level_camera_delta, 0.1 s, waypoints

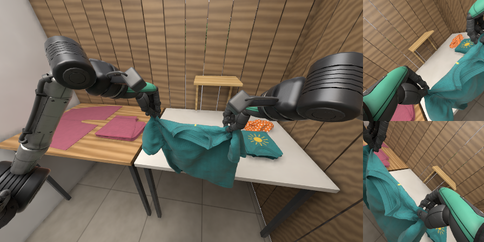R 142 213 290, -4 97 24, -15 -25 96, 0, tips 20 45 122, 23 60 126, 3 56 125, -13 50 121, -27 52 109. L -89 186 330, 11 97 22, -44 24 -86, 0, tips 15 -50 122, 22 -57 127, 1 -50 126, -12 -47 122, -27 -49 109. Base. Camera 1343, -1 54 84, 100 2 0

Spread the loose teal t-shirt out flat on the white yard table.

R501492497501500500500t500528484i498476490m502489494r500501500l500501500 L498492496501500500500t505470481i498527487m503512493l500500500 B500500500
